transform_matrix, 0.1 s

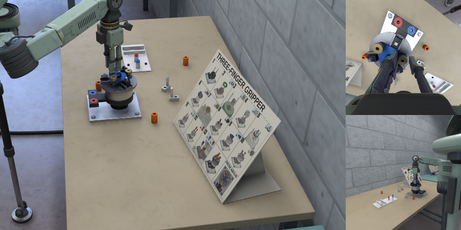R 609 -34 159, 0 0 -100, -68 73 0, 29. Base. Camera 923 -1683 1139, -5 81 -58, 100 8 3
matrix: -0.731 -0.683 0.003 0.609 -0.683 0.731 -0.003 -0.034 0.000 -0.004 -1.000 0.159; gripper: 0.029
base: 0.000 0.000 0.000

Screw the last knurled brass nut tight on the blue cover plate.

matrix: -0.283 -0.959 0.004 0.609 -0.959 0.283 -0.001 -0.034 0.000 -0.004 -1.000 0.158
